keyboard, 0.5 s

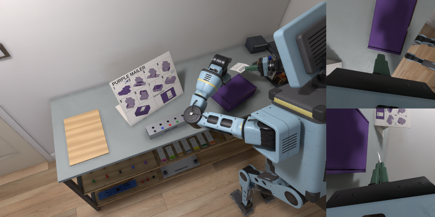R 486 1013 1037, -88 38 28, -37 -92 12, 0. L 302 1005 903, 20 97 15, 60 0 -80, 0. Base. Camera 1184, -3 81 59, 100 4 0

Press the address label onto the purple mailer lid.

R> a15 r4 s105 i1 q5 j3 x1
